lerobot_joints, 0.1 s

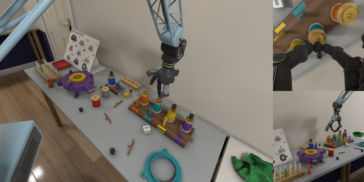R joints 68 44 10 96 -7 38 -52, 420 -619 169, 6 -1 -100, 100 -7 6, 17, tips 0 -23 175, 30 98 176, 0 18 177, -30 98 176. Torso joints 578. Base. Camera -113 -321 645, 75 -22 -63, -22 -97 8
{"j1.pos": 67.8, "j2.pos": 43.9, "j3.pos": 9.7, "j4.pos": 96.3, "j5.pos": -6.6, "j6.pos": 38.3, "j7.pos": -51.5, "grip.pos": 11, "thumb_x.pos": 0.0, "thumb_y.pos": -22.7, "thumb_z.pos": 175.4, "index_x.pos": 30.3, "index_y.pos": 98.0, "index_z.pos": 175.6, "middle_x.pos": 0.0, "middle_y.pos": 18.1, "middle_z.pos": 177.5, "ring_x.pos": -30.3, "ring_y.pos": 97.9, "ring_z.pos": 175.6, "t1.pos": 578.1, "forward.pos": 0.0, "left.pos": 0.0, "turn_left.pos": 0.0}

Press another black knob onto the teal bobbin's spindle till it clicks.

{"j1.pos": 68.0, "j2.pos": 44.0, "j3.pos": 9.8, "j4.pos": 96.6, "j5.pos": -6.5, "j6.pos": 37.6, "j7.pos": -51.7, "grip.pos": 2, "thumb_x.pos": 0.0, "thumb_y.pos": -15.2, "thumb_z.pos": 172.7, "index_x.pos": 30.3, "index_y.pos": 97.9, "index_z.pos": 175.6, "middle_x.pos": 0.0, "middle_y.pos": 7.2, "middle_z.pos": 172.9, "ring_x.pos": -30.3, "ring_y.pos": 97.8, "ring_z.pos": 175.7, "t1.pos": 578.2, "forward.pos": -0.1, "left.pos": 0.0, "turn_left.pos": 0.0}
